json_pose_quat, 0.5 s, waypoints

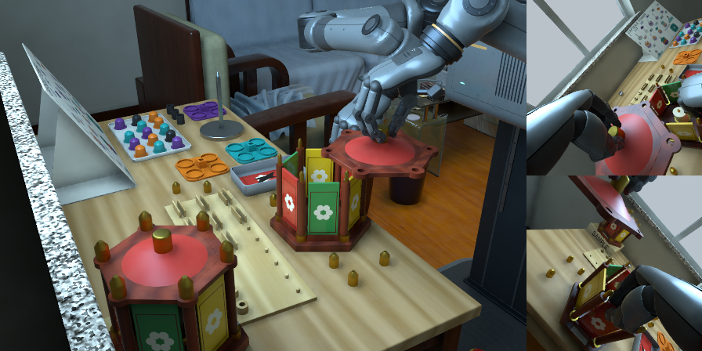R 508 10 138, 10 -9 -99, 99 14 9, 0, tips 17 37 123, 24 54 125, 6 52 124, -13 49 121. L 578 159 277, 7 -2 -100, -89 45 -7, 13, tips 16 -32 123, 25 -61 124, 6 -62 124, -13 -56 121. Base. Camera 1121 754 627, -42 -77 -48, -87 50 -3
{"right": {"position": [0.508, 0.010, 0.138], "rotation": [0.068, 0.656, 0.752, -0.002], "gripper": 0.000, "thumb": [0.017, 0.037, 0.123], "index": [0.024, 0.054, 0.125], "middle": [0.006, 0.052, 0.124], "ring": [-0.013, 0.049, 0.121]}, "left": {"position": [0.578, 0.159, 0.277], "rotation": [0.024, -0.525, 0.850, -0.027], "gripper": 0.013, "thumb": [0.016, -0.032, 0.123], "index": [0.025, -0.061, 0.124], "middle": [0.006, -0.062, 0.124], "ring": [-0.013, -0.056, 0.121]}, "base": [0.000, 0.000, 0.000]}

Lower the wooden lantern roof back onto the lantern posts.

{"right": {"rotation": [0.068, 0.656, 0.751, -0.001], "gripper": 0.009, "thumb": [0.016, 0.025, 0.121], "index": [0.024, 0.053, 0.125], "ring": [-0.013, 0.048, 0.121]}, "left": {"position": [0.578, 0.158, 0.278], "gripper": 0.000, "thumb": [0.021, -0.064, 0.108], "index": [0.023, -0.040, 0.114], "middle": [0.006, -0.048, 0.118], "ring": [-0.013, -0.057, 0.121]}}
